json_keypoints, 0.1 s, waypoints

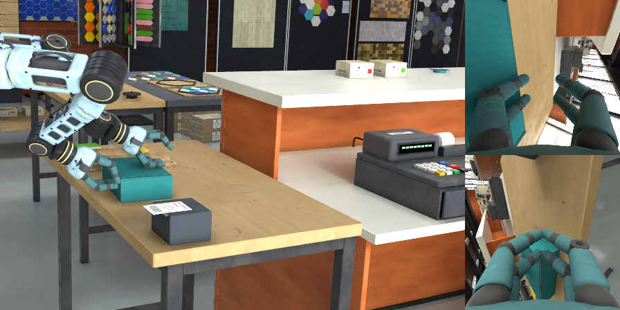R 395 -171 69, 83 -4 -56, -56 5 -83, 0, tips 19 -6 130, 19 7 131, -19 5 131, -19 -8 130. L 606 -5 89, 89 -8 -45, 45 -4 89, 39, tips 19 27 131, 19 -28 131, -19 -28 131, -19 27 131. Base. Camera -172 -1875 581, 46 85 -24, 88 -47 4
{"right": {"points": [295.4, -166.2, 136.1, 400.4, -171.0, 77.2, 389.2, -170.1, 60.6], "thumb": [18.6, -6.3, 129.9], "index": [18.6, 7.1, 130.7], "middle": [-18.6, 5.3, 130.7], "ring": [-18.6, -7.7, 130.3]}, "left": {"points": [499.9, 4.2, 143.0, 619.7, -6.6, 114.8, 593.1, -4.1, 62.4], "thumb": [18.7, 27.2, 131.1], "index": [18.6, -27.7, 130.7], "middle": [-18.6, -27.8, 131.1], "ring": [-18.6, 26.9, 131.1]}, "base": [0.0, 0.0, 0.000]}

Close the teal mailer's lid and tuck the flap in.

{"right": {"points": [288.5, -196.1, 128.9, 395.8, -201.8, 74.5, 385.1, -200.7, 57.1], "thumb": [18.6, -4.9, 129.2], "index": [18.6, 4.5, 129.5], "middle": [-18.6, 1.2, 128.7], "ring": [-18.6, -4.7, 129.0]}, "left": {"points": [499.4, 4.2, 138.2, 620.3, -6.5, 113.5, 593.6, -4.0, 58.1], "index": [18.6, -30.3, 130.9], "middle": [-18.6, -28.9, 131.8], "ring": [-18.6, 27.4, 130.3]}, "base": [0.6, 0.0, 0.000]}
